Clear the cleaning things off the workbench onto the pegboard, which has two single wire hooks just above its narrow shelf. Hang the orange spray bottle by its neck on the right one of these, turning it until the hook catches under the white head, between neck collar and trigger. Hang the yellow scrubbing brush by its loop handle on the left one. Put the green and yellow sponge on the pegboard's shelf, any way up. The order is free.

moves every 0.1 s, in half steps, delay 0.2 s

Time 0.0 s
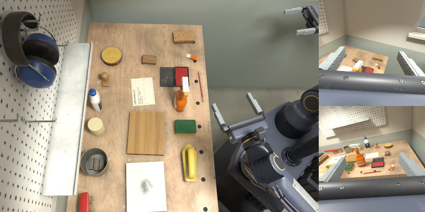C566 R643714439401507485486514598111e708675378 L565694341468507595595498532110e637711233

hold
R500494500 L500494500
R500480500e500482500 L500482500e500482500
R500464500e500464500 L500464500e500464500
R500450500e502454499 L499452498e500452500
R500446500e503456495 L499446498e501450504
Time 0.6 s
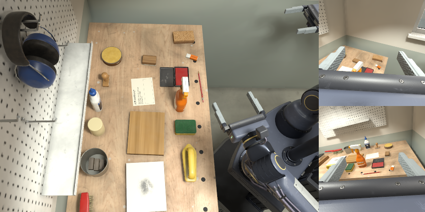C566 R643711439401507485486514598111e708674378 L565691341468507595595498532110e637710233

R500450500e500456497 L500450500e500454503
R497458500e498458501 L500458500e500458500
R497462500e500458503 L498460501e499460498
R500468500e497458505 L498468501e497462497
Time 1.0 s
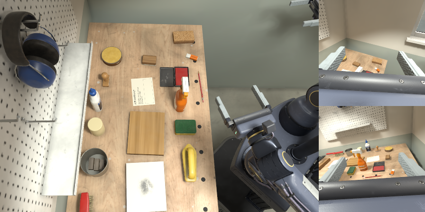C566 R643701439401507485486514598111e709664378 L565680341468507594595498532110e637700233

R500484500e495470507 L500484500e499478496
hold
hold
hold
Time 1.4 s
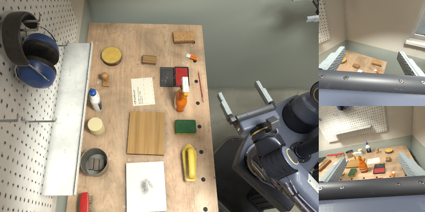C566 R643696439401507485486514598111e708656378 L565675341468507595595498532110e637692233

hold
hold
Le515492511
Le529482525
Le538476533
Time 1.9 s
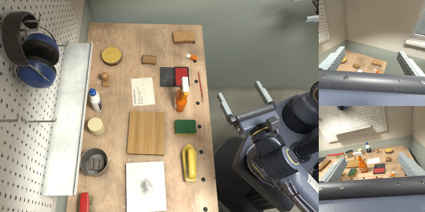C566 R643696439401507485486514598111e708656379 L565675341468507595595498532110e637692233

Le538476536
Le537476542
L499502506500502497500e531474540
L500512521499504490500e500474521
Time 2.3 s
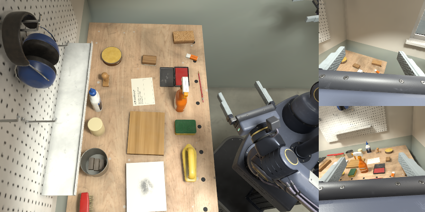C566 R643696439401507485486514598111e708656379 L565675341468507594595498532110e644688239

L499526543498508478500e467468507
L497540568497512466500
L498550585495514457500
L500558597494516453500
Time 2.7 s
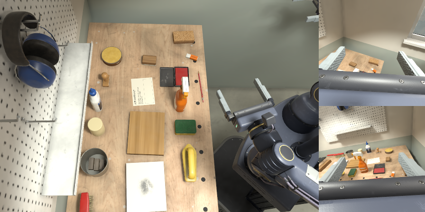C566 R643696439401507485486514598111e708656379 L565678345472510595595490529110e644682244

L503562597493516451500
L506566591490512454500
L509572586488508458500
L514580579485504460500
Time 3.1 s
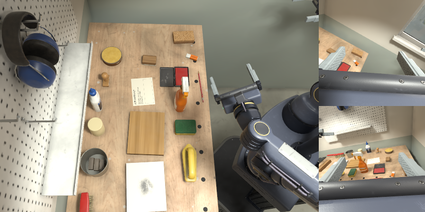C566 R643696439401507485486514598111e708656379 L564689364487520597590460520110e625668250

L519588573480500464500
L523588564478498471500
L526594562477496472500
L526598556474494475500
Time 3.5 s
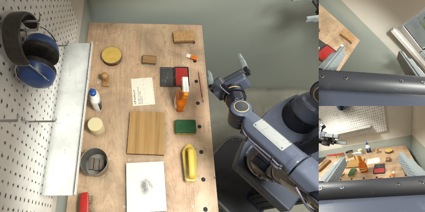C566 R643696439401507485486514598111e708656379 L567706382498533595575438523110e605659263

L527600548472492479500
L524604538470490483500
L523610530470488486500
L520608517470486492500e436514585
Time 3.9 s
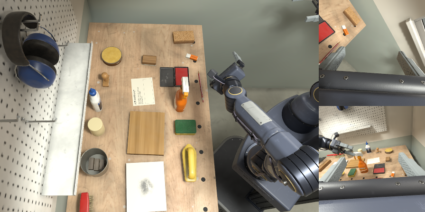C566 R643696439401507485486514598111e708656378 L572726394503549587561431537110e588656279

L519614507466484497500e423526585
L514612498467482501500e427534587
L509614492465480505500e440540600
L502612483463476512500
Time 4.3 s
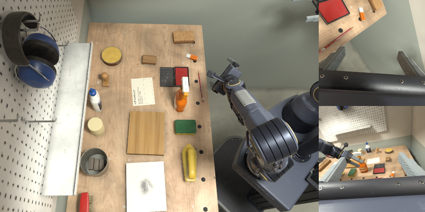C566 R643696439401507485486514598111e708656379 L576750399499568573552437559110e573658297

L490610472463474521500
L476594462468472530500
L463576456473472536500
L455552452476472543500
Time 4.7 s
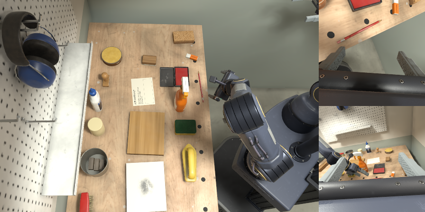C566 R643696439401507485486514598111e708656378 L576775396482584551543460581110e563667320

L449524454482474547500
L447488461490476550500
L445458468497478552500
L445432475501482554500
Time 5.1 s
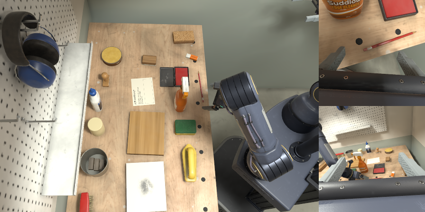C566 R643696439401507485486514598111e708656378 L568786387450581530534487593110e565674339

L446420480504484554500
L451432481507486552500
L456458485507488546500
L474506491505492527500
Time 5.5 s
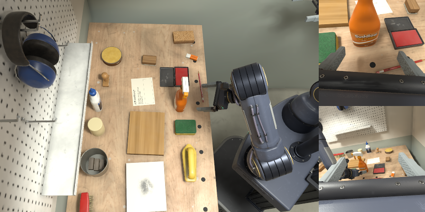C566 R643696439401507485486514598111e708656378 L557775382420557520524499597110e574673346

L491542495502496512500
L499538496
hold
hold
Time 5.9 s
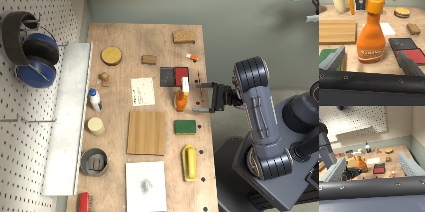C566 R643696439401507485486514598111e708656378 L551774380409538516518500598110e578680356

hold
hold
hold
L499500496
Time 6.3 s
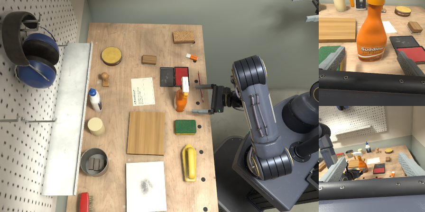C566 R643696439401507485486514598111e708656378 L551776380409538516518500598110e578682358

L499498496
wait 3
L477510501
L453520506
L434526511
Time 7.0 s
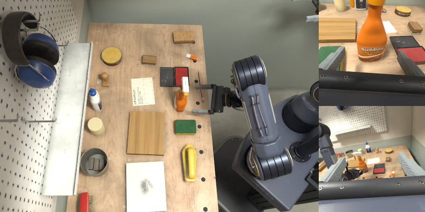C566 R643696439401507485486514598111e708656379 L551776380409538516518500598110e578682357

L432524512
L441522508
L455518506
L476510502
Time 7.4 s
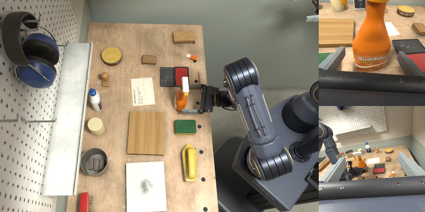C566 R643696439401507485486514598111e708656379 L538781382409538516517500598110e571685357

L492502499
hold
L500498497500500500460
L500498497500500500460
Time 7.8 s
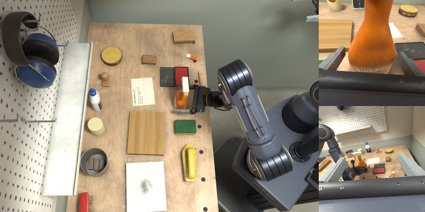C566 R643696439401507485486514598111e708656378 L532784383409538516518500598110e568687357

L500498497500500500460
L500498497500500500460
L500500497502500499460
L500500497503500500460
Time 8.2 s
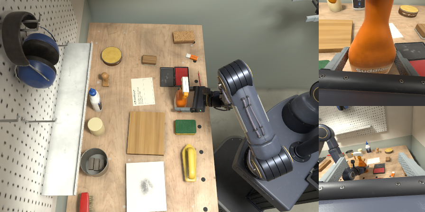C566 R643696439401507485486514598111e708656378 L532784383409538516518501598084e568687356

L502500499500500500490
L502500499500500500490
L500500497502500499490
hold
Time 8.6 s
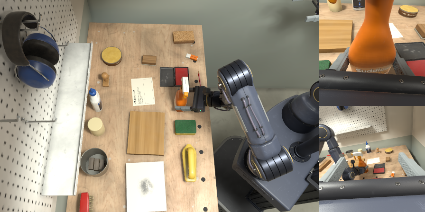C566 R643696439401507485486514598111e708656378 L532784383409538516518501598079e568687357

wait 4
L500472497
L499442498
L488412495501500502500
L474398485
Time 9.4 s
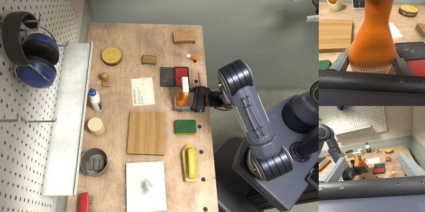C566 R643696439401507485486514598111e708656378 L532782383409538516518500598079e568686355

L455404475498500501500
L437414469
L429422468
L426422468498500501500
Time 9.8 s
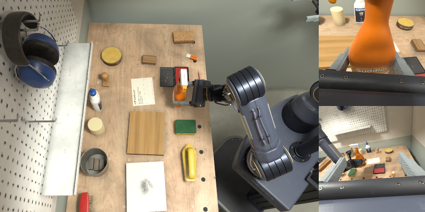C566 R643696439401507485486514598111e708656378 L527763380409538516518501598079e570671338

L429422468
L429420471
L430422475498500501500
L428422479
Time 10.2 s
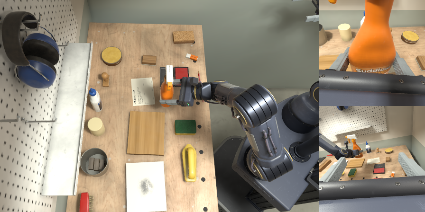C566 R642696439401507485486514598111e708656378 L512748374409539516518502598079e570662318

L425422482
L426420486498500501500
L424418490
L428422495
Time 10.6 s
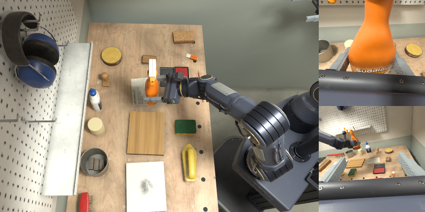C566 R642696439401507485486514598111e708656378 L496732369409539515518503598079e573659305

L425422498500498503500
L426422502498498501500
L426422505498500501500
L425420508498500501500
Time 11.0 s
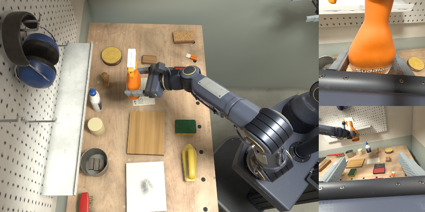C566 R642696439401507485486514598111e708656378 L479716368409539514517505598079e573658302

L427424509
L427424512498500501500
L437432511
L451446510
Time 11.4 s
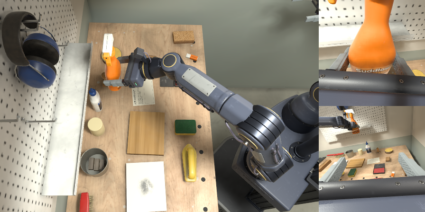C566 R642696439401507485486514598111e708656378 L463701369409539513517506598079e569661305

L475468505
L494488502
hold
hold
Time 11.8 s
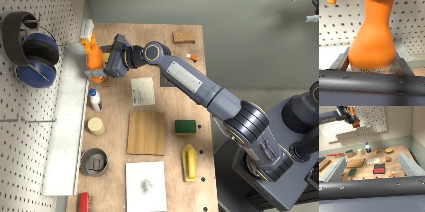C566 R642696439401507485486514598111e708656378 L452690371409539513517507598079e563664310

hold
hold
L504496499
L506496501
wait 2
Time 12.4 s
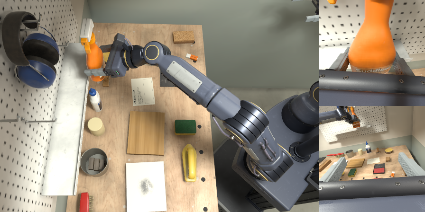C566 R642696439401507485486514598111e708656378 L452690371409539513517507598079e563665310

hold
L480496498
L456496498
L443498498500500503500
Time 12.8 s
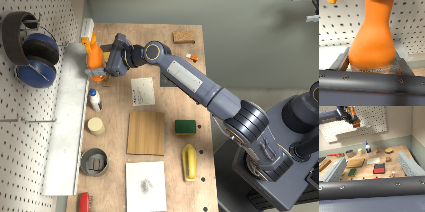C566 R642696439401507485486514598111e708656378 L452690371409539513517507598079e563664310

L442496499
L445494499
L449498495
L465510493
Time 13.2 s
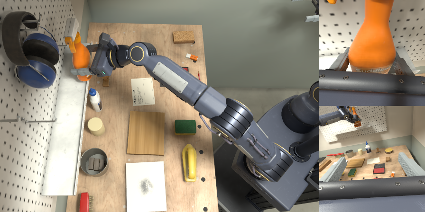C566 R642696439401507485486514598111e708656378 L440690371409539513517507598079e556670314

L482518491
L497516487
L503510485
L504504489
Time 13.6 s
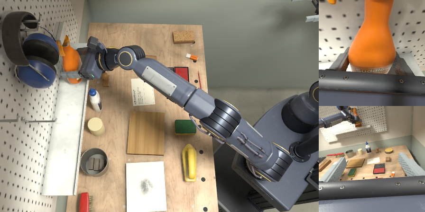C566 R642696439401507485486514598111e708656378 L432694370409538513517507598079e550676317

hold
hold
hold
hold
hold
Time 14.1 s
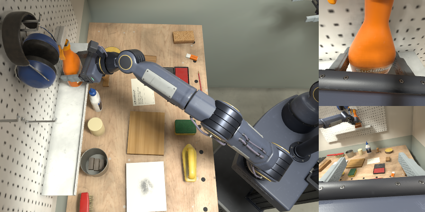C566 R642696439401507485486514598111e708656378 L433695368409538513517507598079e551676315

L503494497
L503492497
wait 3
L503496497
L503498495
L504500492
L504500492
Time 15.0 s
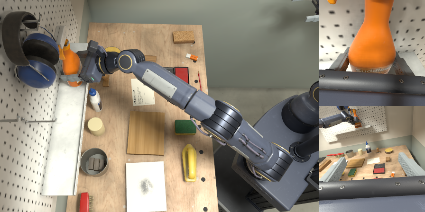C566 R642696439401507485486514598111e708656378 L433695368409538513517507598079e551676315

L502500493
L502500493
L502500490
L504502489
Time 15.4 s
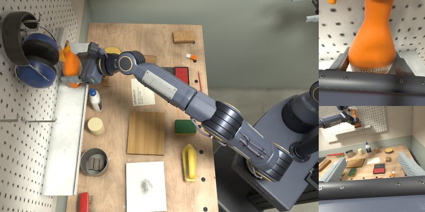C566 R642696439401507485486514598111e708656378 L433696367408538513517508598079e551675314

L503496497500500500500
hold
L500496500503500500500
hold
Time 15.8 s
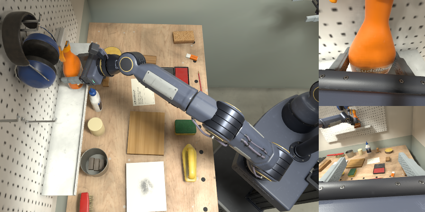C566 R643696439401507485486514598111e708656378 L433696367408538512517509598079e551675314

hold
hold
L503496497503500500521
L502498499
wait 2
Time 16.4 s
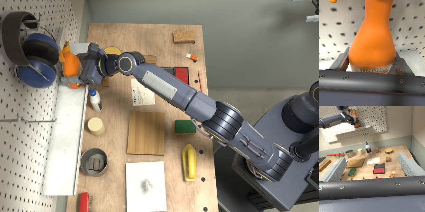C566 R642696439401507485486514598111e708656378 L433696367409538513517508598079e551675314

hold
hold
hold
hold
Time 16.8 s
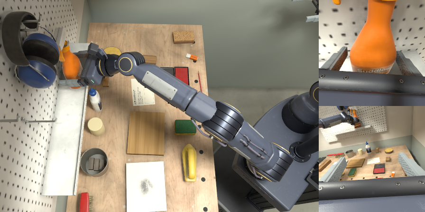C566 R642696439401507485486514598111e708656378 L433696367408538513517508598100e551675314

hold
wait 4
L529488494
L556478489
L578468487500502500500
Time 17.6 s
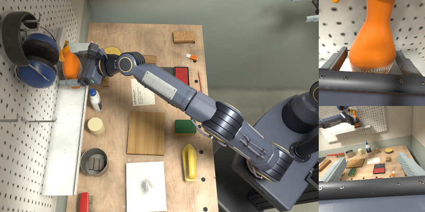C566 R642696439401507485486514598111e708656378 L433696367408538513517508598100e551675314

L586474488498506501500
L590498490494516505500
L593528495488528507503
L589556501482540510500
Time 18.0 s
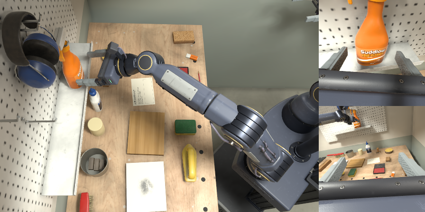C566 R643696439401507485486514598111e708656378 L449691365408537516520509598100e561665307

L586574506481550511500
L582580507481552505500
L580582506477552498500
L582582504475550495500
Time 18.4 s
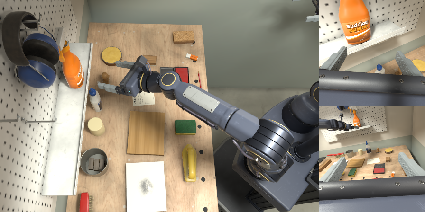C566 R643696439401507485486514598111e708656379 L468703366414534538547523585103e573659295

L579580504474550491500
L572574502474544488500
L569572502472540485500
L568572498467538483503
